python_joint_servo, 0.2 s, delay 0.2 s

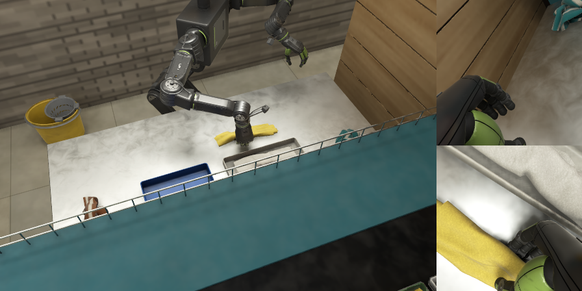R joints 103 83 -111 95 -80 78 -116, 384 -425 891, -33 61 -72, 48 -54 -69, 27, tips 15 27 124, 21 69 125, 4 68 125, -13 68 122, -27 69 110. L joints 93 21 -86 112 -133 91 -95, 498 0 1001, 17 0 -98, -98 5 -17, 41, tips 15 -19 124, 21 -75 125, 4 -75 125, -12 -75 121, -27 -77 110. Torso joints 382. Base. Camera 706 -1508 2164, -25 59 -77, 93 36 -2
right.servo_j([1.798, 1.453, -1.943, 1.661, -1.403, 1.361, -2.017])
right.gripper.move(0.027)
right.move_thumb(0.015, 0.027, 0.124)
right.move_index(0.021, 0.069, 0.125)
right.move_middle(0.004, 0.068, 0.125)
right.move_ring(-0.013, 0.068, 0.122)
right.move_little(-0.027, 0.069, 0.110)
left.servo_j([1.621, 0.374, -1.505, 1.946, -2.317, 1.580, -1.649])
left.gripper.move(0.041)
left.move_thumb(0.015, -0.019, 0.124)
left.move_index(0.021, -0.075, 0.125)
left.move_middle(0.004, -0.075, 0.125)
left.move_ring(-0.012, -0.075, 0.121)
left.move_little(-0.027, -0.077, 0.110)
torso.move(0.382)
base.move(0.000, 0.000, 0.000)

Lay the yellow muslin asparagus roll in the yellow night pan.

right.servo_j([1.823, 1.484, -1.921, 1.780, -1.575, 1.354, -1.918])
right.gripper.move(0.037)
right.move_thumb(0.015, 0.021, 0.124)
right.move_index(0.021, 0.073, 0.125)
right.move_middle(0.004, 0.073, 0.125)
right.move_ring(-0.013, 0.073, 0.122)
right.move_little(-0.027, 0.075, 0.109)
left.move_thumb(0.015, -0.020, 0.124)
left.move_index(0.021, -0.074, 0.125)
left.move_middle(0.004, -0.074, 0.125)
left.move_ring(-0.013, -0.075, 0.121)
